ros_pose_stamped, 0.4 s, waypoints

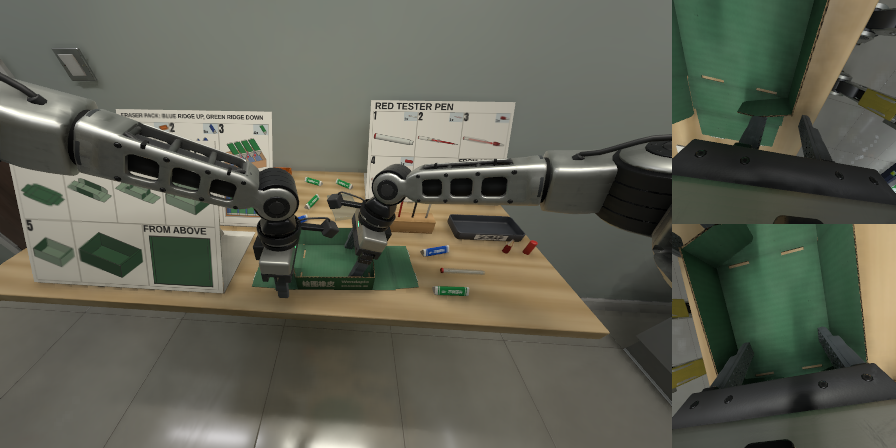R 467 -35 16, 0 31 -95, 100 1 0, 91. L 399 102 30, 1 7 -100, -100 1 -1, 44. Base. Head 0 40. Camera 123 0 412, 77 0 -64, 0 -100 0
right_pose: {position: {x: 0.4670, y: -0.0349, z: 0.0160}, orientation: {x: -0.693, y: -0.703, z: -0.112, w: 0.113}}
right_gripper: {position: 0.0907}
left_pose: {position: {x: 0.3993, y: 0.1021, z: 0.0298}, orientation: {x: -0.704, y: 0.709, z: 0.023, w: 0.028}}
left_gripper: {position: 0.0438}
base: {forward: 0.0000, left: 0.0000, turn_left: 0.000}
head: {pan: 0.000, tilt: 0.699}

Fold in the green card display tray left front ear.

right_pose: {position: {x: 0.4670, y: -0.0359, z: 0.0023}, orientation: {x: -0.694, y: -0.703, z: -0.107, w: 0.112}}
right_gripper: {position: 0.0915}
left_pose: {position: {x: 0.4000, y: 0.0634, z: 0.0289}, orientation: {x: -0.705, y: 0.709, z: -0.001, w: 0.001}}
left_gripper: {position: 0.0437}
